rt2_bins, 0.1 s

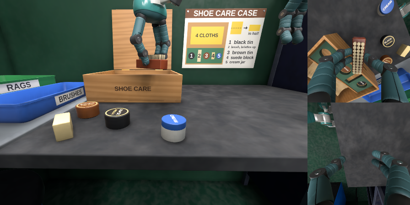R 435 -293 180, 0 -1 -100, 100 -1 0, 63, tips 0 -41 145, 12 40 147, -12 40 147. L 526 7 135, 1 0 -100, -74 68 -1, 23, tips 0 19 145, 12 -21 146, -12 -21 146. Base. Head 0 17. Camera 182 0 124, 96 0 -29, 0 -100 0

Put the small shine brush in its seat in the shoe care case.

0 128 128 128 128 128 128 126 128 128 128 128 128 128 128 128 128 135 135 129 130 128 114 238 128 128 128 128 128 128 128 128 128 128 128 128 128 128
